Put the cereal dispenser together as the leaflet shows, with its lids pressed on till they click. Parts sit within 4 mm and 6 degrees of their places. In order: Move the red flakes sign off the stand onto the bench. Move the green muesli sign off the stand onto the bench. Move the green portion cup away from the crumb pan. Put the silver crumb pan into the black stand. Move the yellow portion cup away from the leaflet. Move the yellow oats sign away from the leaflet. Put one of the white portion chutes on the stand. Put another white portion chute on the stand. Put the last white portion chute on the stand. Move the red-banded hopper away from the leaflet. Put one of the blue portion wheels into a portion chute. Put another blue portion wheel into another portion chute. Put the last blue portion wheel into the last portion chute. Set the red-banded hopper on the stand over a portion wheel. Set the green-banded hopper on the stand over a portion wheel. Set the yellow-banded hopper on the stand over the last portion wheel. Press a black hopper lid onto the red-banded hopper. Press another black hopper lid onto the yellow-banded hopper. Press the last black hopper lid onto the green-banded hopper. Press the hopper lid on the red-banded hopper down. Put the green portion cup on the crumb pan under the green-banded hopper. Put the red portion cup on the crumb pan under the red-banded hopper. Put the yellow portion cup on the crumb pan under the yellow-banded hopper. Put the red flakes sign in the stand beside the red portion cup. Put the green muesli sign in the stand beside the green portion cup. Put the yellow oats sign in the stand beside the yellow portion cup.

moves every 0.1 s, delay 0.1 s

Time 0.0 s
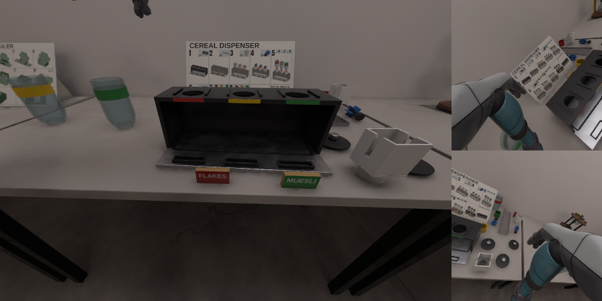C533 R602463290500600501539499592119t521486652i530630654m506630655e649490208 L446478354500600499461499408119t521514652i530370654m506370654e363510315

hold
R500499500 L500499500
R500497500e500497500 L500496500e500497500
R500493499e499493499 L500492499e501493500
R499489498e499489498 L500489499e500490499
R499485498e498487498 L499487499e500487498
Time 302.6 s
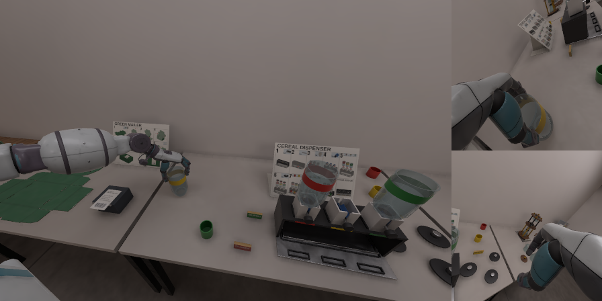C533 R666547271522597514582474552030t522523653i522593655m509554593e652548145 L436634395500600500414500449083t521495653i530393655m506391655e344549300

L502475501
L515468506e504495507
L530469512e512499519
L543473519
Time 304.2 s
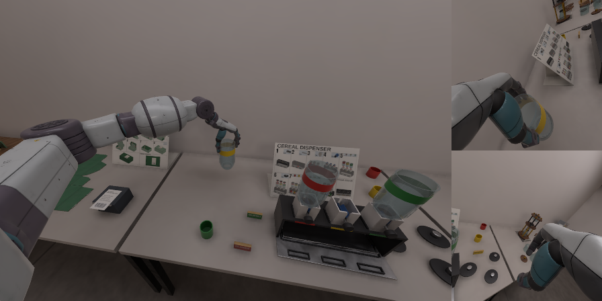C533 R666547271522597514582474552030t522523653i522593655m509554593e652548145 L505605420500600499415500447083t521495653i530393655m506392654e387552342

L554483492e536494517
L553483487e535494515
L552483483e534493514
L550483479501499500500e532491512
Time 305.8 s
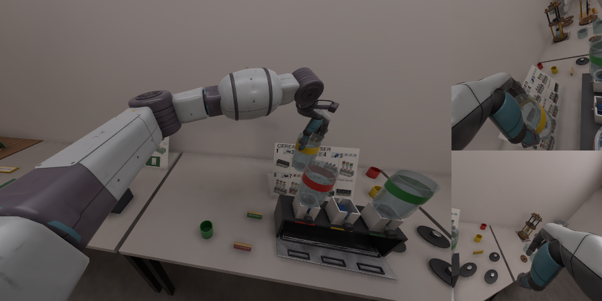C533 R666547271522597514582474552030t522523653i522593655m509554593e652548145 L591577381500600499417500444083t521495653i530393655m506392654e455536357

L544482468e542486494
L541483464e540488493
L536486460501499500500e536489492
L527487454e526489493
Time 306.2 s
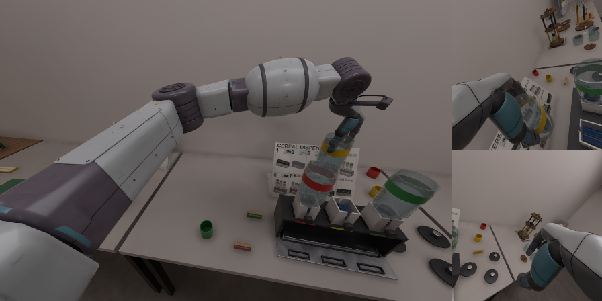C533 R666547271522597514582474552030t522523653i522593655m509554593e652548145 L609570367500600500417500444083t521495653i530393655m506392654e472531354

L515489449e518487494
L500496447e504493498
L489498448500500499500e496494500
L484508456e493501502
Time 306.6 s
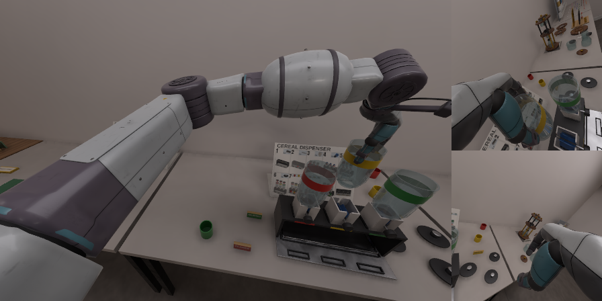C533 R666548271521597514582474552030t522523653i522593655m509554593e652548145 L611568345501600501418501443083t521495653i530393655m506392654e475527353

L487512466e497503501
L493518481499500501500e497508502
L498518493e500509501
L500513500e500507501
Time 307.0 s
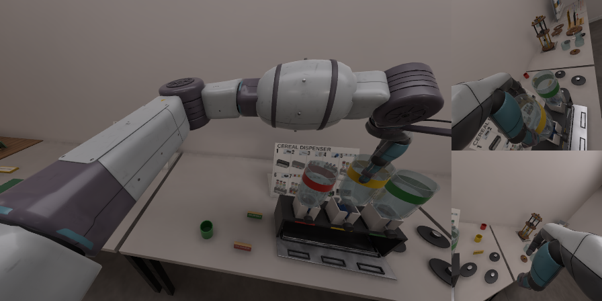C533 R666547271521597514582474552030t522523653i522593655m509554593e652548145 L607574335501600500418501443083t521495653i530393655m506392654e474530354

L500504500
hold
hold
hold
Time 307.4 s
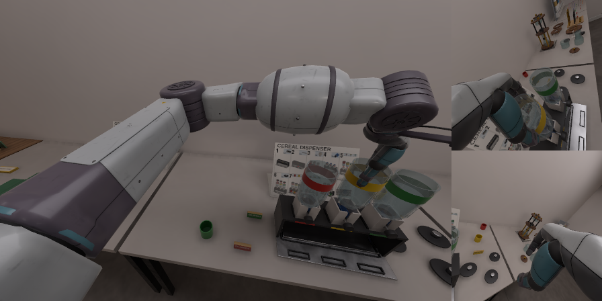C533 R666547271522597514582474552030t522523653i522593655m509554593e652548144 L607575335501600500418501443083t521495653i530393655m506392654e474530354

hold
hold
L501504500500500501500
L503508500500500502500
L503509500
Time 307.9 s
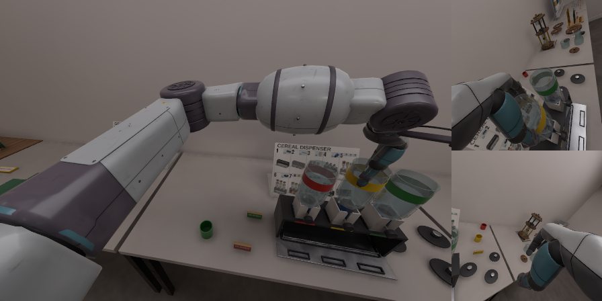C533 R666547271522597514582474552030t522523653i522593655m509554593e652548144 L607576335500600500418500443083t521495653i530393655m506392654e475530354

L501506500
L500504500
L500504500
L500506500
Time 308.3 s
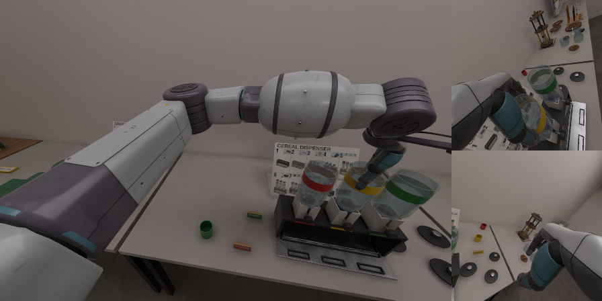C533 R666547271521597514582474552030t522523653i522593655m509554593e652548144 L608579335499600500418499443083t521495653i530393655m506392654e476532354

L500507500
L500506500
L500504500
hold
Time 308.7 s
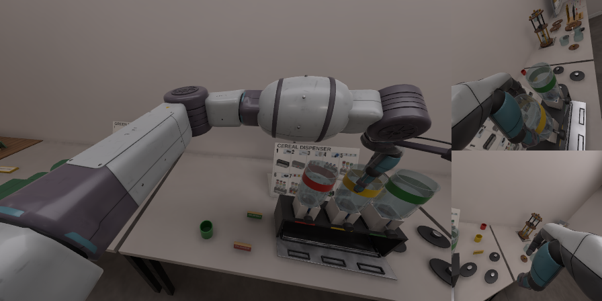C533 R666547271522597514582474552030t522523653i522593655m509554593e652548145 L608581335499600500418499443083t521495653i530393655m506392654e476534354

hold
Lt500485500i499510500m501505500
Lt500495500i500503500m500502500
Lt500501500i500499500m500499500
hold
Li500499500m500499500
Lt500501500i500499500m500499500
Lt500502500i500497500m500497500
Lt500507500i500491500m500491500
Lt500509500i500488500m500489500
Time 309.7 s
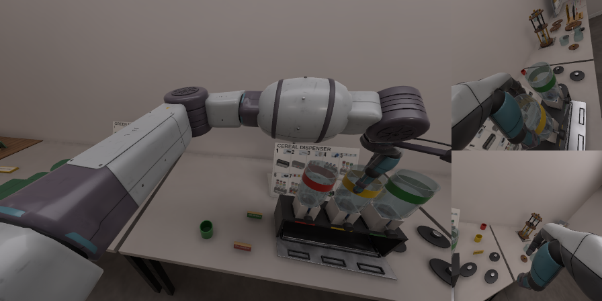C533 R666547271522597514582474552030t522523653i522593655m509554593e652548145 L608582335499600500418499443090t521499653i530389655m506389654e476534354

Lt500508500i500490500m500490500
Lt500503500
hold
hold
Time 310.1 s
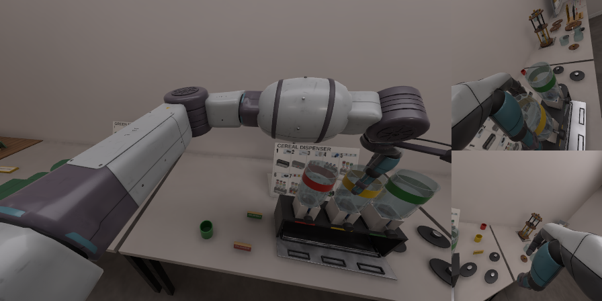C533 R666547271522597514582474552030t522523653i522593655m509554593e652548145 L608582335499600500418499443110t521507653i530377655m505377655e476534354

hold
Rt500499501i500502501m500500501
Rt500491502i501511502m499501514
Rt500479502i504524501m498513538
Rt500471499i505527499m497548555
Rt500476498i507524497m498571545
Rt500483497i505514498m499562522
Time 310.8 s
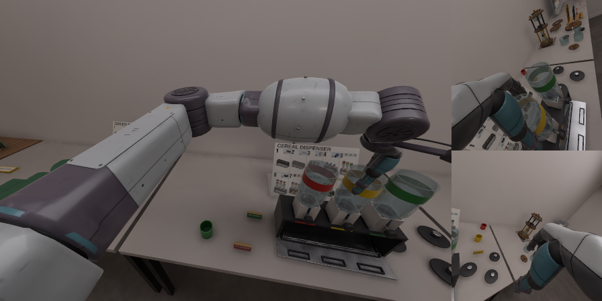C533 R666547271522597514582474552068t522503655i525616656m507568633e652548145 L608582335499600500418499443110t521507653i530377655m505377655e476534354

Rm500529503
Rt500496499m500511500
Rm500504500
hold
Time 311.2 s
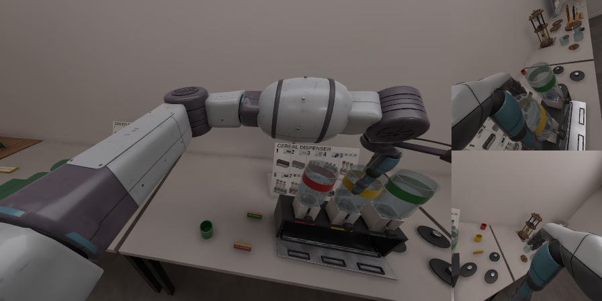C533 R666547271522597514582474552119t521486652i530628654m506629655e652548145 L608582335499600500418499443110t521507653i530377655m505377655e476534354

R500505503t500503501i500497501m500494500 L500494500
R501514509500498500500t500506501i500493500m500490499 L500483500e500489499
R503524516499496501500t500510501i500490500m500489499 L495471502e496481499
R504534522499494502500t500511501i500490500m500490500 L485463504e486480501
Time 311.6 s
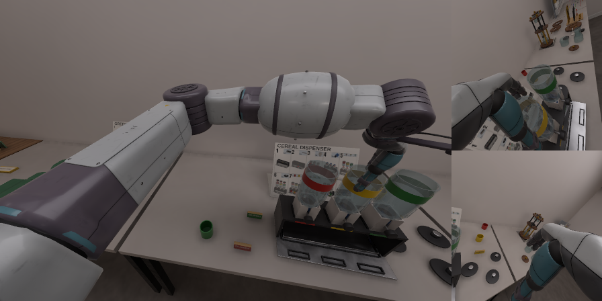C533 R666551273521597514581474553110t522491653i530622655m506622654e652548145 L608577335499600500418499443110t521507653i530377655m506377655e476532354

R504541527499493502500t500511500i500491500m500490501 L471466507e472483504
R503544530499491502500t500510500i500490500m500489501 L458474510e460488506
R503544531498489502500t500511500i500490500m500489500 L449482513e452493506
R504544531498488503500t500511500i500490500m500489500 L445487514e447497505
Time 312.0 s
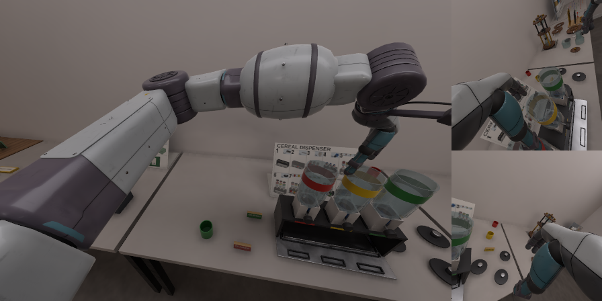C533 R668568285516598514575479563084t522504653i530609655m506609655e653547148 L594564338499600500418500443110t521507653i530377655m506377655e465525355

R505544531498488503500t500511500i500490500m500489500 L445490514e446501503
R505546530498488503500t500510500i500489500m500489500 L446494514e444503501
R505545530498487503500t500509500i500489500m500489500 L446494514e445500497
R505545530498487503500t500509500i500495500m500494500 L445494513
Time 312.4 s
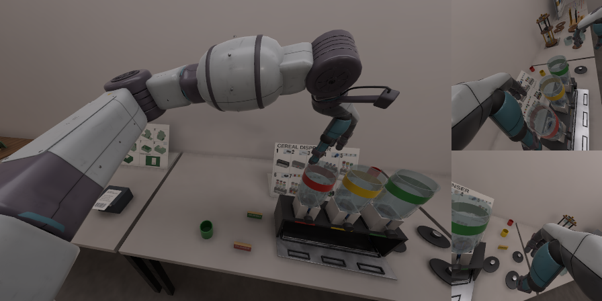C533 R670590299509599511561486578055t522519653i530595655m506593655e657543157 L568560345500600501418500443110t521507653i530377655m506377655e436525356

R505544531498487503500t500508500i500495500m500495500 L445493513
R504546531497487502500t500501499i500496499m500498499 L444496513
R504545532497487502500t500507499i500490499m500495499 L445495514e445502486
R505545531497488502500t500501500i500499500m500499500 L445495514
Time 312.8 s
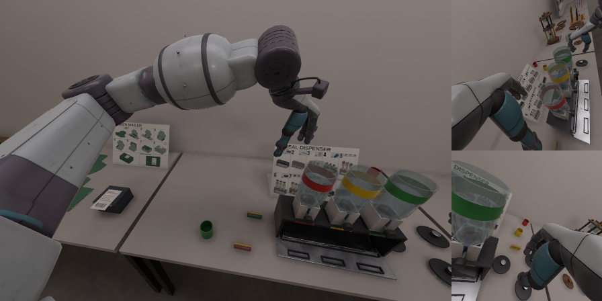C533 R671607311504600507548491587044t522524653i530589654m506589654e660540167 L548558350500600501418500443110t521507653i530377655m506377655e418527354

R505544530498489502500t500503500i500499500m500499500 L445494514
R504545530498489501500t500500501i500503500m500502500 L445494514
R504545530498490501500i500502500 L446493514
R504545529498492501500e503501546 L446494514e451502473
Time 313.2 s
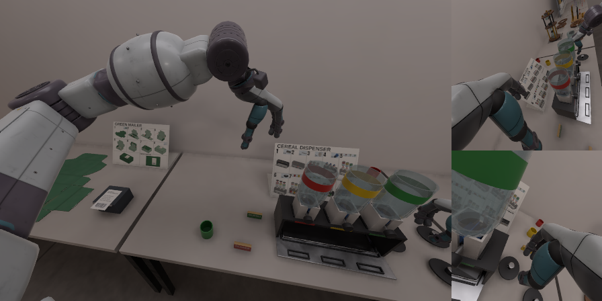C533 R673628325500600503531497595040t522527654i530588654m506589654e664539189 L522555356500600500418500443110t521507653i530377655m506377655e390531343

R504543524498494500500 L445495514
R503537518499496499500 L445494513
R501530511500497500500 L446493512
R500523505501499500500 L446493512
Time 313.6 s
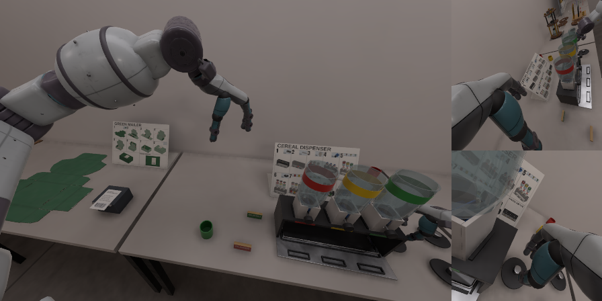C533 R674644333500600500525500597041t522527654i530589654m506589654e664541203 L499552361499600500418500443110t521507653i530377655m506377655e370533329

R501515501 L450494512
R501507500 L457495510e473501473
L466496509
L474497507
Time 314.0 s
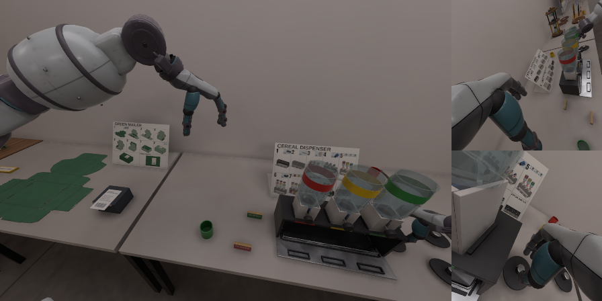C533 R674648333500600501525499597041t522527654i530589654m506589654e664543205 L482550366499600500418500443110t521507653i530377655m506377655e360534320

L484499504
L493499502
R500500500
hold
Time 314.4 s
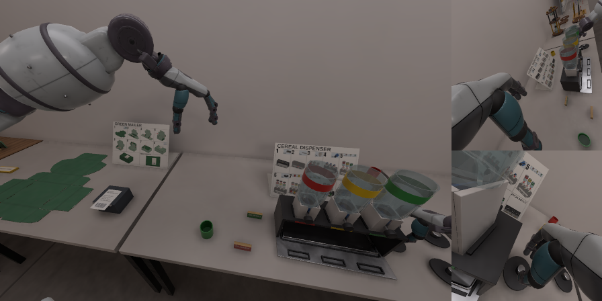C533 R674648333500600501525499597041t522527654i530589654m506589654e664543205 L476550367499600500418499443110t521507653i530377655m506377655e355535315

hold
R501507500
R502515500499500500500
R502522500
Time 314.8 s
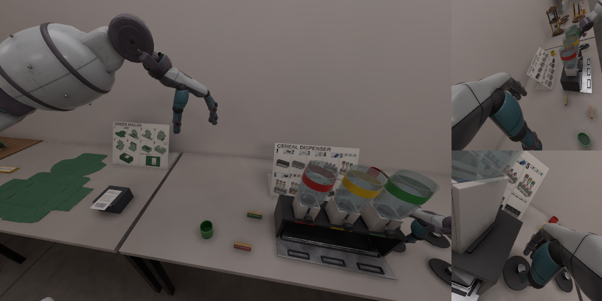C533 R674650333500600501525499597041t522527654i530589654m506589654e664543205 L476550367499600500418499443110t521507653i530377655m506377655e355535315

R502522501
R501519500e499504508
R500513500
R500507500
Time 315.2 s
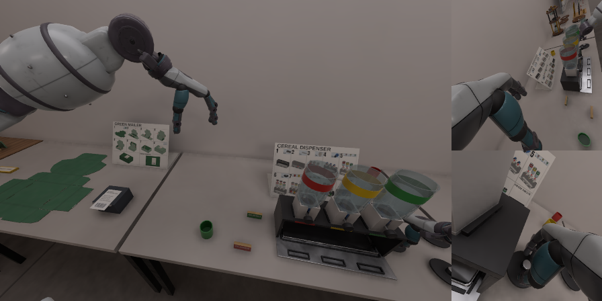C533 R675658333500600500525500597041t522527654i530589654m506589654e663546209 L476550367499600500418499443110t521507653i530377655m506377655e355535315

R500503499
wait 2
Rt500503499i500499500m500499500
Rt500507499i500496500m500496500
hold
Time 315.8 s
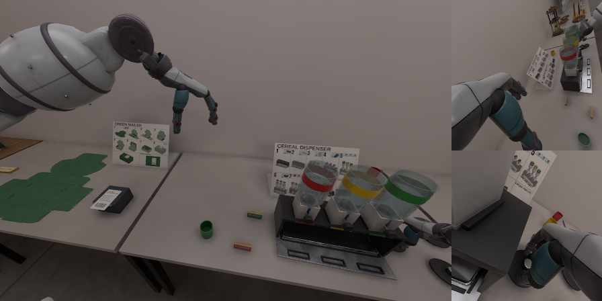C533 R675660333500600500525500597039t522529653i530588654m506589654e663546210 L476550367499600500418499443110t521507653i530377655m506377655e355535315

Ri500496500m500496500
Rt500503500i500496500m500496500
Ri500496500m500496500
Rt500502500i500496500m500496500
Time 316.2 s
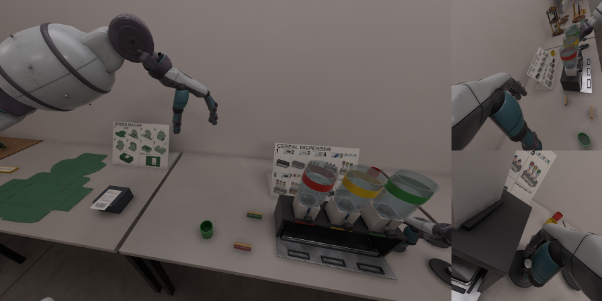C533 R675660333500600500525500597028t522535653i530583654m506583654e663546210 L476550367499600500418499443110t521507653i530377655m506377655e355535315

Rt499503500i500495500m500496500
Rm500496500
Rt500503500i500495500m500496500
Rt500503500i500495500m500496500
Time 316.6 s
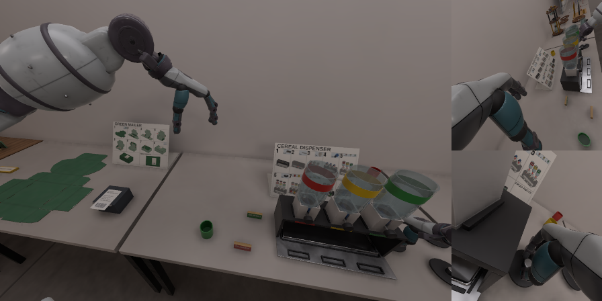C533 R675660333500600500525500597020t521537653i530578655m506578654e663546210 L476550367499600500418499443110t521507653i530377655m506377655e355535315

Rt500499500i500495500m500495500
Rt500503499i500498499m500500499
Rt501511497i500495498m500498499
Rt502519495i500492497m500497498
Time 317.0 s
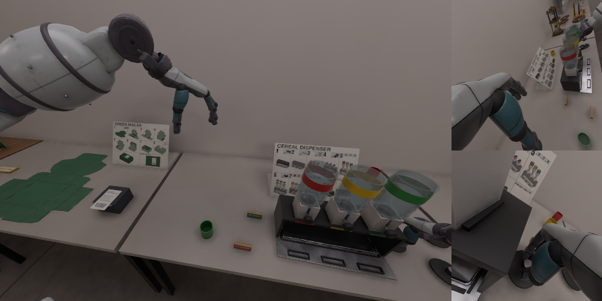C533 R675660333500600500525500597017t521538653i530575654m506576654e663546210 L476550367499600500418499443110t521507653i530377655m506377655e355535315

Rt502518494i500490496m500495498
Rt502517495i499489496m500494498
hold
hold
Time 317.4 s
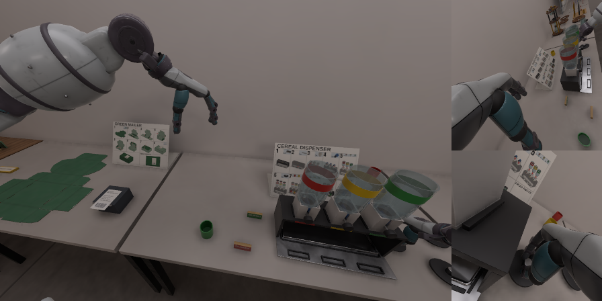C533 R675660333500600500525500597014t522541652i530575654m505576654e663546210 L476550367499600500418499443110t521507653i530377655m506377655e355535315

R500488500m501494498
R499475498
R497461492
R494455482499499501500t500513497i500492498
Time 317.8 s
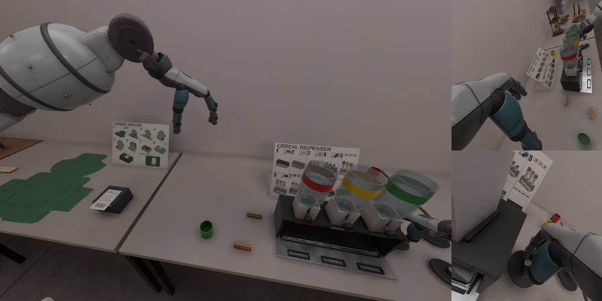C533 R675653333500600500525500597013t522541652i530573654m505576654e663545207 L476550367499600500418499443110t521507653i530377655m506377655e355535315

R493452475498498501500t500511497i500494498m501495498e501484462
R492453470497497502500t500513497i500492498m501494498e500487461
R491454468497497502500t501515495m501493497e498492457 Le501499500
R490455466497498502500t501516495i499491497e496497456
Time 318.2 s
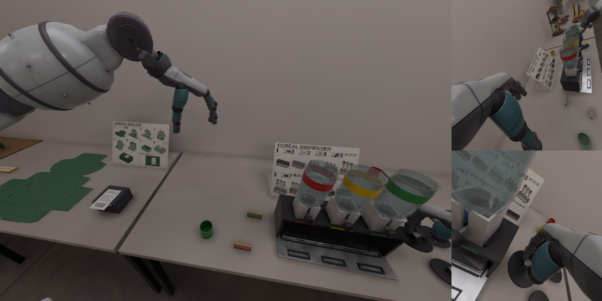C533 R671630319499600497522503598013t522541653i530573654m506577655e663538187 L476549367499600500418499443110t521507653i530377655m506377655e355535315

R489454467497498501500
R486459465496497501500
R481458468497497500500
R476458470497498500500
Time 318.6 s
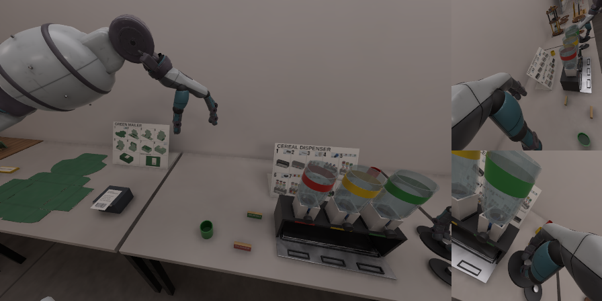C533 R667615307499600495519506598013t522541653i530573654m506576655e662539174 L476550367499600500418499443110t521507653i530377655m506377655e355535315

R470460472497498499500
R465462475497497499500
R460465479498497498500
R456468482498497498500
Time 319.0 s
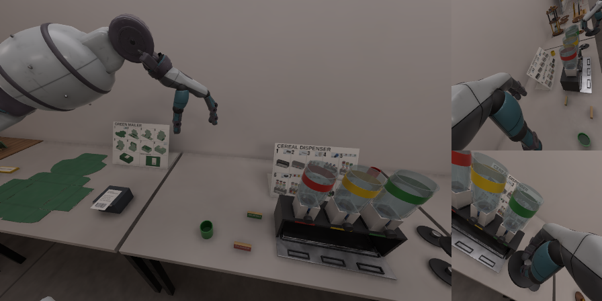C533 R652597295503600492515507599013t522541653i530573654m506576655e658542159 L476550367499600500418499443110t521507653i530377655m506377655e355535315

R452472486498497498500
R449475489498497498500
R447477494499496498500
R446477498499495499500
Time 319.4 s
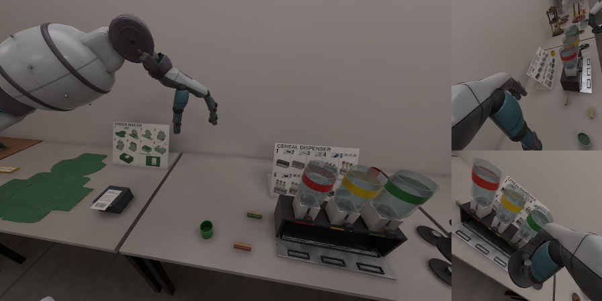C533 R631586289507599491511508599013t522541653i530573654m506576655e658541159 L476550367499600500418499443110t521507653i530377655m506377655e355535315

R447477505499494499500
R448477511500494500500e508476533 Le500500501
R451477519500493500500e508471540
R454477525500492501500e506467547
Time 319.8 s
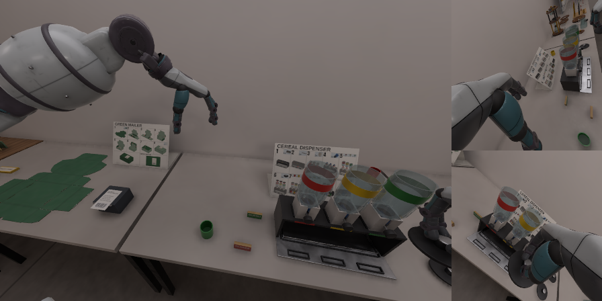C533 R610576294510599493502507600013t522541653i530573654m506576655e661532172 L476550367499600500418499443110t521507653i530377655m506377655e355535316

R458479532500492501500t500515495m500492497e505467550
R463477538502491502500e501467549
R467480541502490503500
R471481544502490503500
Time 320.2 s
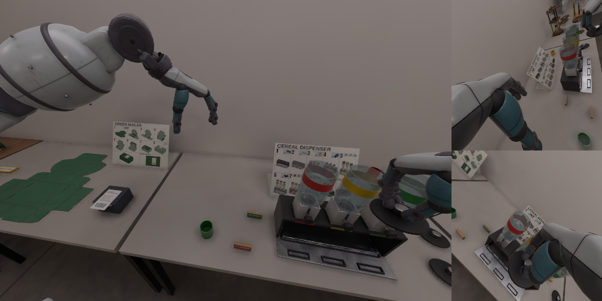C533 R595568306509599494491507599013t522541653i530573654m505576654e662521188 L476550367499600500418499443110t521507653i530377655m506377655e355535315

R474482546502490504500
R476483548502490505500e492483547
R477484549502490505500e490482545
R477486547503491504500
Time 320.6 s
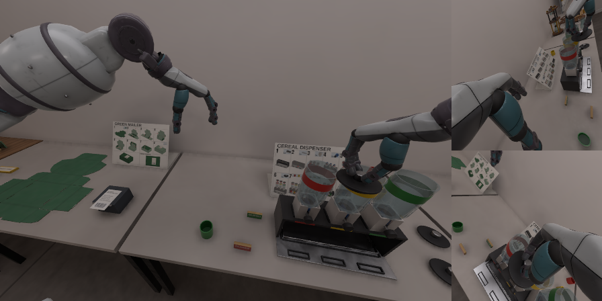C533 R583560325504600497476504597013t522541653i529573654m505576654e659512209 L476549367499600500418499443110t521507653i530377655m506377655e355535315

R479492542503493504500
R483499534502495503500
R491509520
R497515508
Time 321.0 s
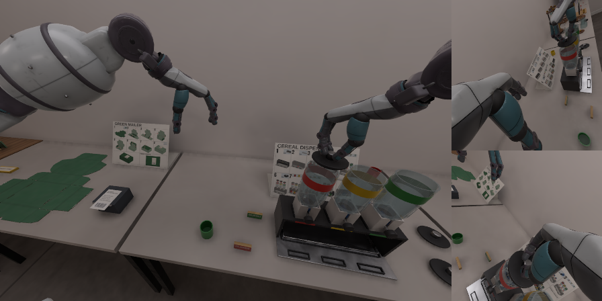C533 R575558341501600499467502594013t522541653i529573654m505576655e655508226 L476550367499600500418499443110t521507653i530377655m506377655e355535315

R500512501t499515495i500494498m501492496
R501504499t498509497i500501500m501493496
Rm501492496
R500500500
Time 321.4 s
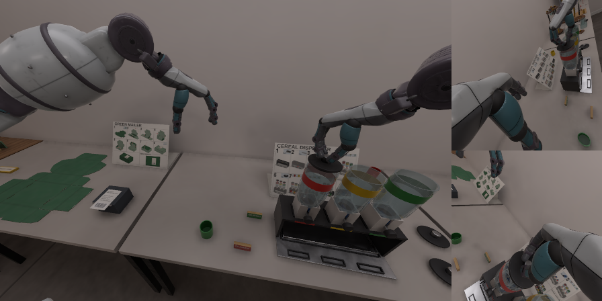C533 R574562343500600499467501594011t522542652i530570653m506577654e655509228 L476549367499600500418499443110t521507653i530377655m506377655e355535315

Ri500499500
hold
hold
Rt498510497
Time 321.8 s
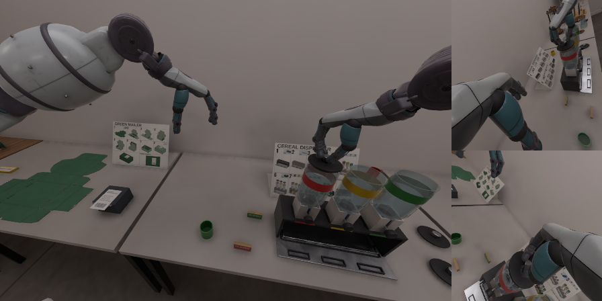C533 R574562343500600500467501594011t522542652i530571653m506577654e655510228 L476550367499600500418499443110t521507653i530377655m506377655e355535315

Rt498511497i500498499m501490496
hold
Rt498512497i500497500
R499503497502500500500
R498505494503500500500t499513496m500489496
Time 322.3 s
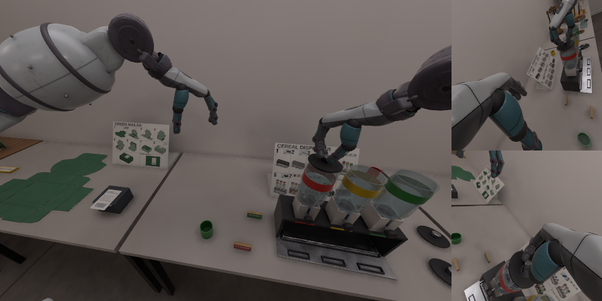C533 R574562342500600500467500594011t521542653i530570653m506577654e655510227 L476550367499600500418499443110t521507653i530377655m506377655e355535315

R499506494t499514496i500496499m500488496e501499494
R500505497t499515495e500499498
R499505500m501487495
R499505501t499515495
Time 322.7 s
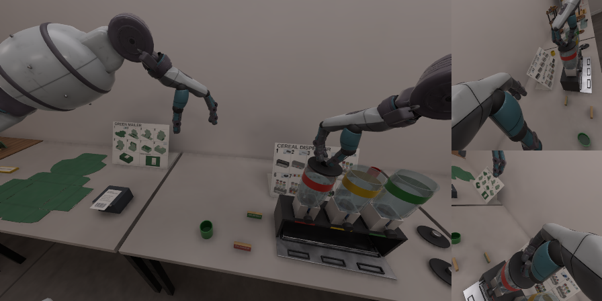C533 R574564341500600502467498594010t521542653i530569654m505577655e655510226 L476549367499600500418499443110t521507653i530377655m506377655e355535316

R500505501t499516495
R500503500i500496499
hold
hold
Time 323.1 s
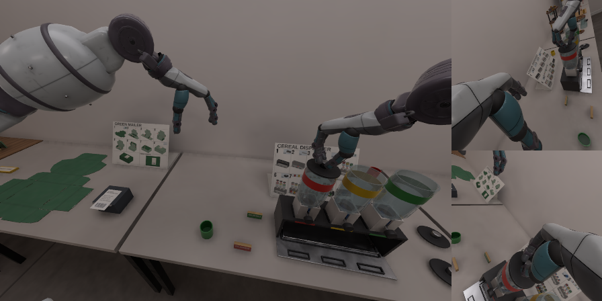C533 R574566341500600502467498594010t521543653i530569654m505577655e656511226 L476550367499600500418499443110t521507653i530377655m506377655e355535315

R500500500
hold
hold
R500502500
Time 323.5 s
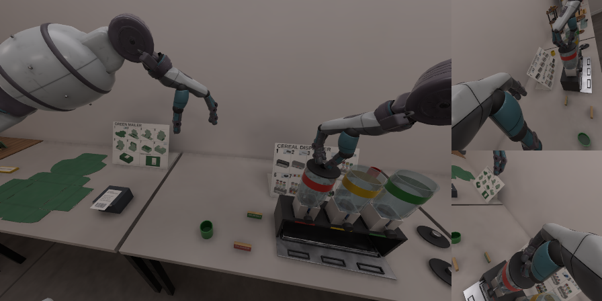C533 R574566341500600502467498594009t521543653i530568654m505577655e656511226 L476550367499600500418499443110t521507653i530377655m506377655e355535315

R500504500i499498499m502486494
R500505500
R500507500
R500510500m501488495
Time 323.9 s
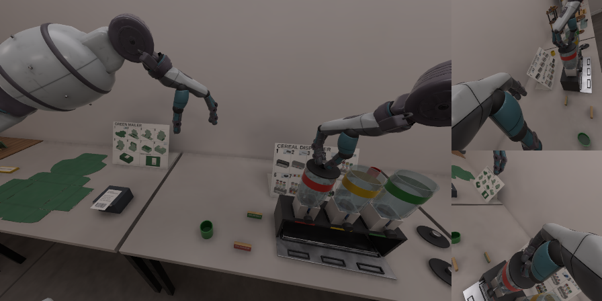C533 R574567341500600503467498594009t522543653i530568653m506577655e656512227 L476550367499600500418499443110t521507653i530377655m506377655e355535316

R500511500
R501511500
Rt502517494i500493497m500491497
hold
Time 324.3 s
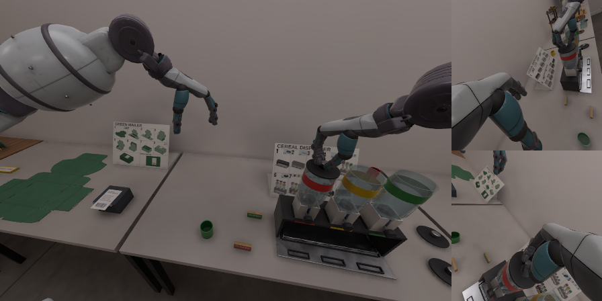C533 R574567341500600503467497594009t522543652i530568653m505577654e656512227 L476550367499600500418499443110t521507653i530377655m506377655e355535316

hold
R501505500
R501499500
R500497501499500500500
R500496500
R500496500t500510497i499498499m501492498
